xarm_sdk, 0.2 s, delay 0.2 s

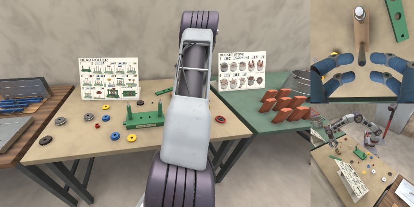R 555 -658 119, 0 0 -100, 67 -74 0, 25, tips 18 -21 131, 18 21 130, -18 21 130, -18 -21 130. Head -56 37. Camera 283 118 530, 45 -66 -60, -82 -57 0
arm.set_servo_cartesian([554.8, -658.0, 119.4, -179.9, 0.3, 42.4])
arm.set_gripper_position(170)
arm.move_thumb(18.4, -20.7, 130.6)
arm.move_index(18.4, 20.6, 130.4)
arm.move_middle(-18.4, 20.5, 130.4)
arm.move_ring(-18.4, -20.7, 130.5)
head.move(-55.5, 37.0)

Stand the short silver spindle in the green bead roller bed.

arm.set_servo_cartesian([554.8, -657.9, 119.8, -179.9, 0.3, 42.4])
arm.set_gripper_position(102)
arm.move_thumb(18.4, -14.7, 130.5)
arm.move_index(18.4, 15.6, 130.4)
arm.move_middle(-18.4, 15.5, 130.4)
arm.move_ring(-18.4, -15.7, 130.5)
head.move(-55.4, 37.0)
